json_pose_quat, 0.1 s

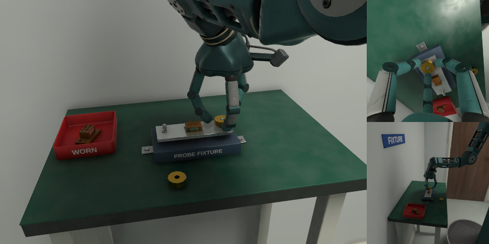R 388 256 57, -1 0 -100, -90 44 1, 36, tips 0 -27 152, 23 13 152, -22 13 152. Base. Camera -102 129 326, 81 34 -48, 37 -93 -4
{"arm": {"position": [0.388, 0.256, 0.057], "rotation": [0.003, 0.529, -0.849, -0.002], "gripper": 0.036, "thumb": [0.000, -0.027, 0.152], "index": [0.023, 0.013, 0.152], "middle": [-0.022, 0.013, 0.152]}, "base": [0.000, 0.000, 0.000]}

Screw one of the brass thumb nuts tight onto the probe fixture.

{"arm": {"position": [0.387, 0.256, 0.056], "rotation": [0.003, 0.716, -0.699, -0.001], "gripper": 0.039, "thumb": [0.000, -0.028, 0.152], "index": [0.024, 0.014, 0.152], "middle": [-0.023, 0.014, 0.153]}}
